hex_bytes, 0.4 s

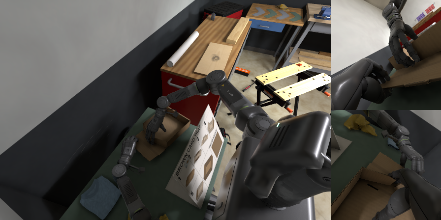R -63 840 501, 10 98 -14, -68 -4 -73, 96, tips 15 -12 123, 21 106 124, 4 106 125, -13 107 122, -28 104 102. L -197 851 464, 9 74 67, -10 67 -73, 14, tips 15 -34 123, 21 -62 125, 4 -64 125, -13 -64 121, -28 -62 110. Base. Camera 1689, -2 76 65, 100 2 0

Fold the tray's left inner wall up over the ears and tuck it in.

7EC6CB83C800800800000800800800800800800800800800800800800800800800800800800800800800E648008008008008008008008008008008008007FF80C800800800800
